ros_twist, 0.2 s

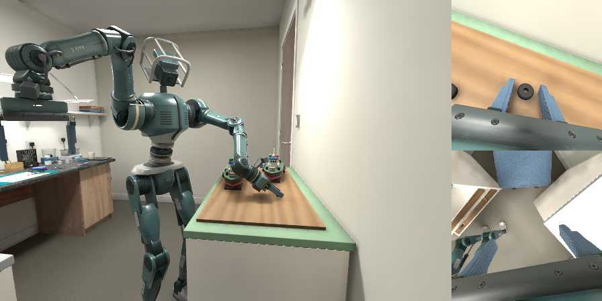R 355 -579 264, 0 0 -100, 0 -100 0, 110. L 641 139 28, 62 53 -57, 64 -76 0, 43. Base. Camera 995 -687 330, -61 78 -13, 79 62 0

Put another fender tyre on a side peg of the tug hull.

right_twist: {linear: {x: 0.000, y: 0.000, z: 0.000}, angular: {x: 0.00, y: 0.00, z: 0.00}}
right_gripper: {position: 0.110}
left_twist: {linear: {x: 0.000, y: 0.000, z: 0.000}, angular: {x: 0.00, y: 0.00, z: 0.00}}
left_gripper: {position: 0.005}
cmd_vel: {linear: {x: 0.000, y: 0.000}, angular: {z: 0.00}}
